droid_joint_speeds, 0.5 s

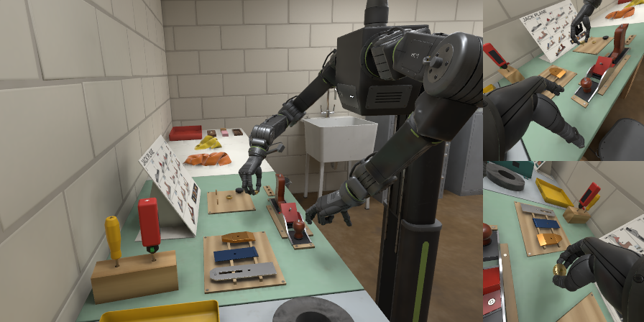R joints 39 35 -75 106 41 -48 23, 417 -8 966, -10 9 -99, 65 76 0, 19, tips 12 23 104, 20 54 105, 5 55 105, -9 35 47, -18 35 42. L joints 68 86 -142 132 -47 -24 128, 221 232 966, -11 -36 -93, -96 28 0, 81, tips 12 11 103, 20 -88 105, 5 -89 105, -8 -34 55, -18 -32 50. Torso joints 924. Base. Camera 421 1017 1357, 4 -96 -27, -100 -3 -3

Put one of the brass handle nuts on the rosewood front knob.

[-0.12, -0.41, -0.25, 0.12, -0.49, -0.32, 0.11, 0.95, 0.000, 0.000, 0.000, 0.000, 0.000, 0.000, 0.000, 0.000, 0.000, 0.000, 0.000, 0.000, 0.000, 0.000, 0.000, 0.00, 0.00, 0.00, 0.00, 0.01, 0.00, -0.01, 0.00, 0.000, 0.000, 0.000, 0.000, 0.000, 0.000, 0.000, 0.000, 0.000, 0.000, 0.000, 0.000, 0.000, 0.000, 0.000, -0.001, 0.000, 0.000, 0.000]
